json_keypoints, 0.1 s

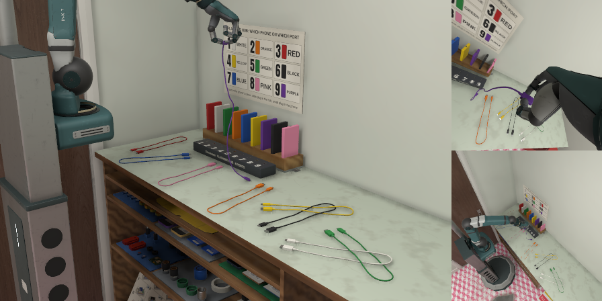R 479 -190 494, -4 -5 -100, 93 -35 -2, 5, tips 19 33 106, 19 60 108, 6 46 63. Base. Camera -550 -1573 732, 56 76 -32, 80 -60 -1
{"arm": {"points": [483.9, -183.6, 613.4, 467.3, -185.6, 494.0, 490.2, -194.3, 493.4], "thumb": [18.9, 33.1, 106.0], "index": [18.5, 59.6, 108.3], "middle": [6.5, 45.5, 63.1]}, "base": [0.0, 0.0, 0.000]}

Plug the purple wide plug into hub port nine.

{"arm": {"points": [472.0, -195.3, 655.7, 463.2, -194.6, 535.6, 481.3, -203.2, 536.0], "thumb": [19.8, 41.4, 101.6], "index": [20.0, 50.6, 103.4], "middle": [6.5, 45.5, 63.2]}}
